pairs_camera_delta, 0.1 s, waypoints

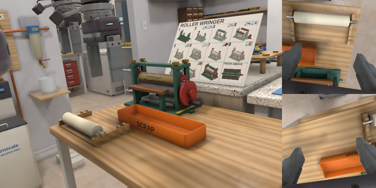R -81 -48 555, 10 96 26, -57 -15 80, 94. L -234 -151 804, 10 96 26, -57 -15 80, 94. Base. Camera 324, -10 -96 -26

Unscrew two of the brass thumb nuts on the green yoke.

R: position x=+1 y=+0 z=+1 | L: position x=+1 y=+0 z=+1 | base forward=+112 left=-23 turn_left=+8.0
